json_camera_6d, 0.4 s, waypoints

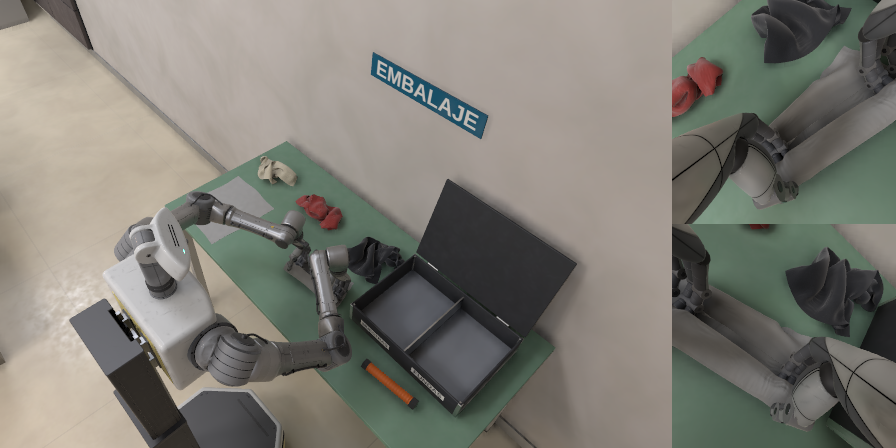R -26 270 1868, -40 85 34, 56 -7 83, 31, tips 15 28 134, 24 75 136, 7 77 136, -12 68 131. L -165 170 1954, -39 85 35, -55 8 -83, 32, tips 14 -25 134, 25 -73 135, 7 -73 136, -11 -66 132. Base. Camera 1603, 2 -67 -75
{"right": {"position": [-0.026, 0.270, 1.868], "rotation": [-0.725, -0.524, 0.447, 0.560, -0.071, 0.825], "gripper": 0.031, "thumb": [0.015, 0.028, 0.134], "index": [0.024, 0.075, 0.136], "middle": [0.007, 0.077, 0.136], "ring": [-0.012, 0.068, 0.131]}, "left": {"position": [-0.165, 0.170, 1.954], "rotation": [0.734, 0.519, -0.438, -0.554, 0.084, -0.828], "gripper": 0.032, "thumb": [0.014, -0.025, 0.134], "index": [0.025, -0.073, 0.135], "middle": [0.007, -0.073, 0.136], "ring": [-0.011, -0.066, 0.132]}, "base": [0.000, 0.000, 0.000]}

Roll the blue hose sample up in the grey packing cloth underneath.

{"right": {"position": [-0.026, 0.271, 1.867], "rotation": [-0.726, -0.523, 0.447, 0.557, -0.066, 0.828], "gripper": 0.016, "thumb": [0.017, 0.050, 0.128], "index": [0.024, 0.061, 0.132], "middle": [0.006, 0.067, 0.134], "ring": [-0.012, 0.069, 0.131]}, "left": {"position": [-0.166, 0.170, 1.953], "rotation": [0.727, 0.521, -0.446, -0.555, 0.064, -0.829], "gripper": 0.017, "thumb": [0.016, -0.048, 0.128], "index": [0.023, -0.059, 0.132], "middle": [0.006, -0.065, 0.133], "ring": [-0.011, -0.066, 0.132]}, "base": [0.000, 0.000, 0.000]}
